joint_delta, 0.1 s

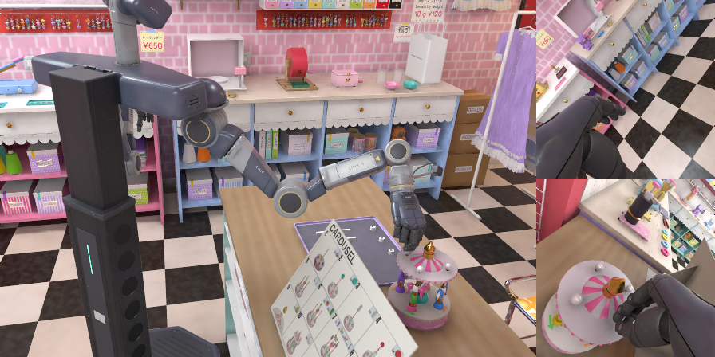R joints 70 56 -13 58 -27 -103 69, 229 -748 183, 0 -1 -100, -76 -65 0, 0, tips 15 42 124, 24 50 125, 6 50 125, -10 41 61, -21 40 55. L joints 21 27 11 122 1 -112 -9, 410 369 218, 0 0 -100, -92 -39 1, 96, tips 15 12 123, 21 -106 124, 4 -106 125, -13 -107 122, -28 -104 102. Torso joints 617. Base. Camera -817 -964 858, 76 47 -44, 54 -84 3

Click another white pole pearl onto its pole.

R499494501493500509506500t502516494i498493497m499494497r499501498l500500499 L499501499500498499501500 B500500500
